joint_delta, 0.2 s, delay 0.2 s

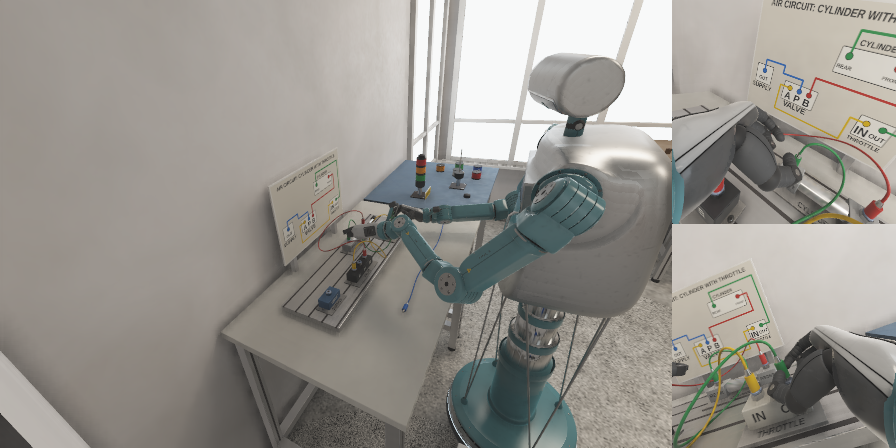R joints 13 21 -23 84 -18 4 104, 570 -148 925, 53 79 -31, 84 -44 32, 1, tips 21 35 106, 19 57 107, 7 45 63. L joints 36 8 -45 83 -27 -55 125, 640 51 975, 68 -53 -51, -65 -75 -8, 13, tips 18 -27 107, 18 -66 108, 6 -44 74. Torso joints 372. Base. Camera 140 937 1589, 48 -73 -49, -86 -50 -9

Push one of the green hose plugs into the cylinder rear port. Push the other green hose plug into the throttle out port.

R501499500495499502499499t499515492i502487493m500500500 L441573470748546320380501t500500500i500501500m500500500 B500500500
